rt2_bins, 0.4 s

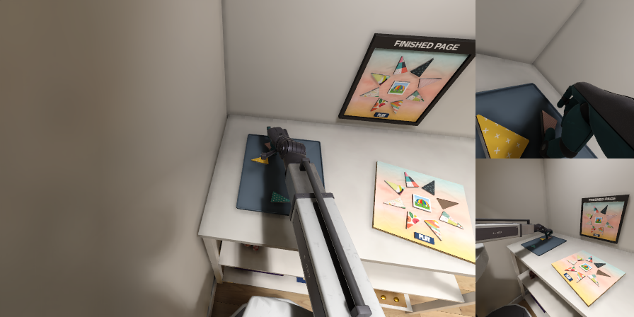R 674 401 27, 29 19 -94, 73 59 34, 23, tips 16 19 106, 16 77 105, 6 36 86, -9 31 78, -18 32 70. Base. Camera 20 208 770, 55 29 -78, 48 -88 0

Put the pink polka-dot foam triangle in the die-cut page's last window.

0 125 129 128 147 147 55 192 128 128 128 128 128 128 128 128 128 128 128 128 128 128 128 128 128 128
